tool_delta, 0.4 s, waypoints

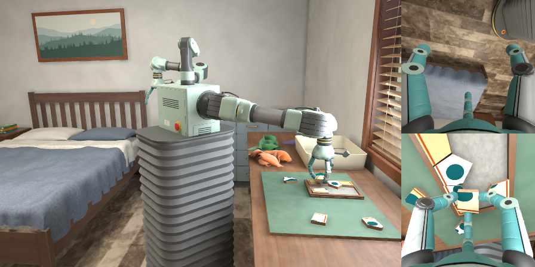R 519 519 1276, 0 100 0, -84 0 -54, 43, tips 0 -30 147, 26 15 146, -25 14 147. L -273 261 1975, 0 100 0, 56 0 -83, 142, tips 0 82 147, 71 -41 147, -71 -41 147. Base. Camera 584, -1 23 97, 100 3 0

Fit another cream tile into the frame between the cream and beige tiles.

R503540508500500448485t500506498i493496497m508496498 L500500500 B500500500
